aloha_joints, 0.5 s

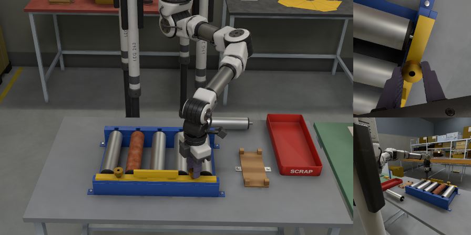R joints -27 97 103 74 79 80 -149, 849 -98 100, 0 0 -100, 97 24 0, 27. Torso joints 661. Base. Camera 1815 -417 989, -80 22 -56, 25 97 1
[-0.469, 1.700, 1.793, 1.292, 1.378, 1.397, -2.605, 0.25, 0.661, 0.000, 0.000, 0.000]

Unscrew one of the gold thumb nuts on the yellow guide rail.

[-0.469, 1.711, 1.808, 1.293, 1.362, 1.384, -2.907, 0.35, 0.661, 0.000, 0.000, 0.000]
